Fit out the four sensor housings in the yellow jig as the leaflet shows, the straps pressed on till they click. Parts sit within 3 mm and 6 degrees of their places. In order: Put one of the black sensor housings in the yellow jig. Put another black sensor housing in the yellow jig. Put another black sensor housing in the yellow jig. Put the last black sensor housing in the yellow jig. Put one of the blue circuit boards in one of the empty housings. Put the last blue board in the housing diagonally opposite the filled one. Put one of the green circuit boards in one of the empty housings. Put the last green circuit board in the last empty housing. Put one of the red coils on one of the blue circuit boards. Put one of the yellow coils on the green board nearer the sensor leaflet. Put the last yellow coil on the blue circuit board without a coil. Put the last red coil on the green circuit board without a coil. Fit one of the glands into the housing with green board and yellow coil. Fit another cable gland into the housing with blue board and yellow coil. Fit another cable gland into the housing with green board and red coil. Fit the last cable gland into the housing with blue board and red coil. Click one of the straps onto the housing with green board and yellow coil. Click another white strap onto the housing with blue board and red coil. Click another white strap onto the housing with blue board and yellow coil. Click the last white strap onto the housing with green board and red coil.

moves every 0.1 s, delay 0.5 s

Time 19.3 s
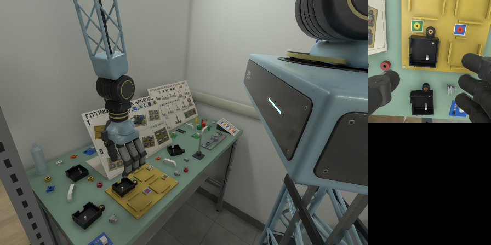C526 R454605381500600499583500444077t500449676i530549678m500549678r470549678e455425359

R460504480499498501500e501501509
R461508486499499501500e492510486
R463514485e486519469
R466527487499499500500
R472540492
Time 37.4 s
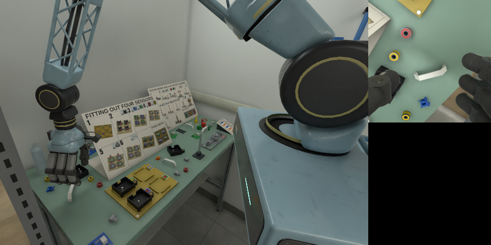C526 R413615378500600500497500400077t500449676i530549678m500549678r470549678e468445372

Re511508499
R500501500e511508499
Re511509499
Re511508498
Re510507498
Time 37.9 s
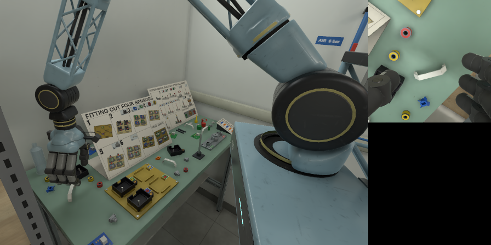C526 R413615377500600500497500400077t500449676i530549678m500549678r470549678e474448371

Re508506499
Re506505500
Re504504500
Re503503499
hold
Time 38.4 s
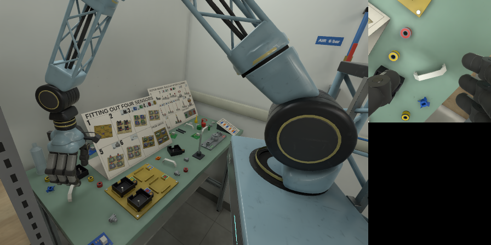C526 R413616377500600500497500400077t500449676i530549678m500549678r470549678e480452370

R500501500e502502500
Re502502500
hold
hold
hold
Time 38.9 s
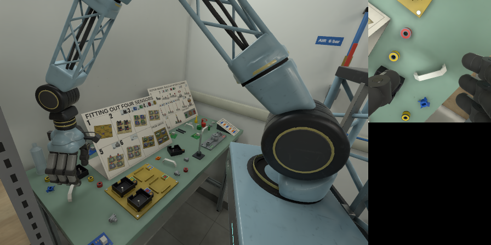C526 R413616377500600500497500400077t500449676i530549678m500549678r470549678e483454370

R486498503499504498500
R472496508499508496500
R461498517499512495500
R461503524499515496500
R470513530500516499500
